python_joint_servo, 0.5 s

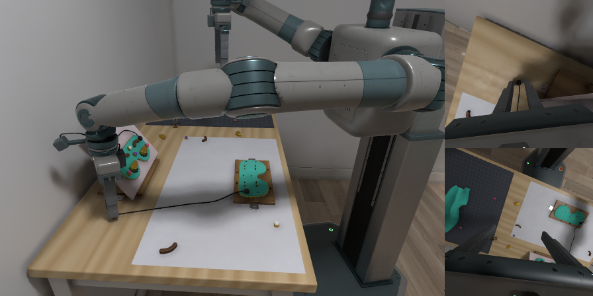R joints 121 49 -92 119 -62 98 -108, 469 -232 295, 0 0 -100, 0 100 0, 128. L joints 96 14 -119 47 -69 72 48, 815 193 27, 5 2 -100, 33 -94 0, 30. Torso joints 620. Base. Camera 621 823 516, -13 -88 -47, -99 15 0
right.servo_j([2.105, 0.848, -1.599, 2.079, -1.080, 1.715, -1.877])
right.gripper.move(0.128)
left.servo_j([1.680, 0.244, -2.082, 0.818, -1.199, 1.259, 0.844])
left.gripper.move(0.030)
torso.move(0.620)
base.move(0.000, 0.000, 0.000)

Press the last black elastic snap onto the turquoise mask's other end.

left.servo_j([1.663, 0.241, -2.086, 0.811, -1.203, 1.246, 0.866])
